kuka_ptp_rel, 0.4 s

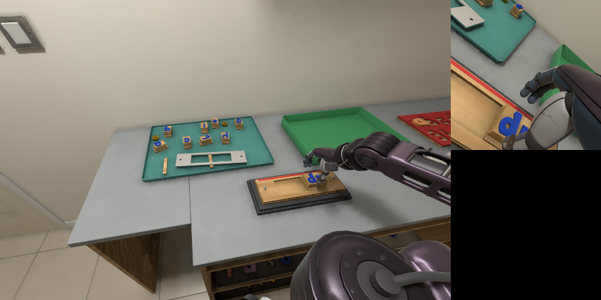R joints 88 130 -98 127 69 -46 33, 245 -486 85, 4 6 -100, 89 -46 1, 52, tips 12 7 105, 20 72 106, 6 72 106, -8 34 55, -18 33 50. Torso joints 592. Base. Head -37 43. Camera 115 -53 519, 58 -44 -68, -60 -80 0

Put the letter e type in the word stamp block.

PTP_REL {A1 0.05, A2 -0.16, A3 0.15, A4 0.43, A5 -0.50, A6 -0.43, A7 0.68}
GRIP(52.0)
SET_base({forward 8.7, left 16.3, turn_left 4.37})
